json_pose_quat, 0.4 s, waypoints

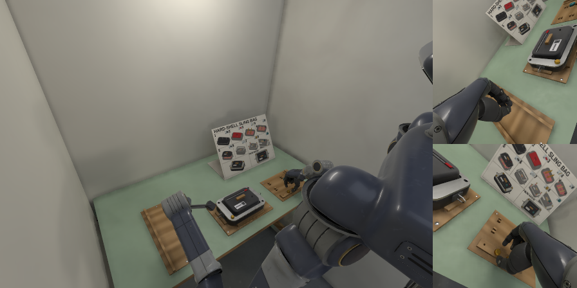R 453 -285 845, 0 1 -100, 100 0 0, 14, tips 15 26 124, 15 68 126, 6 43 74, -9 40 67, -21 39 59. L 497 300 944, 0 0 -100, -87 50 0, 0, tips 15 -42 124, 24 -50 125, 6 -50 125, -10 -41 60, -21 -40 54. Base. Camera 4 522 1623, 69 -49 -53, -57 -82 3
{"right": {"position": [0.453, -0.285, 0.845], "rotation": [0.002, -0.708, -0.706, -0.002], "gripper": 0.014, "thumb": [0.015, 0.026, 0.124], "index": [0.015, 0.068, 0.126], "middle": [0.006, 0.043, 0.074], "ring": [-0.009, 0.040, 0.067], "little": [-0.021, 0.039, 0.059]}, "left": {"position": [0.497, 0.300, 0.944], "rotation": [0.001, 0.500, -0.866, -0.002], "gripper": 0.000, "thumb": [0.015, -0.042, 0.124], "index": [0.024, -0.050, 0.125], "middle": [0.006, -0.050, 0.125], "ring": [-0.010, -0.041, 0.060], "little": [-0.021, -0.040, 0.054]}, "base": [0.000, 0.000, 0.000]}

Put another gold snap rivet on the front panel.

{"right": {"position": [0.453, -0.283, 0.826], "rotation": [0.000, -0.708, -0.706, -0.001], "gripper": 0.015, "index": [0.015, 0.067, 0.126], "ring": [-0.010, 0.041, 0.067]}, "left": {"thumb": [0.015, -0.046, 0.123], "index": [0.023, -0.048, 0.124], "middle": [0.006, -0.048, 0.124]}}
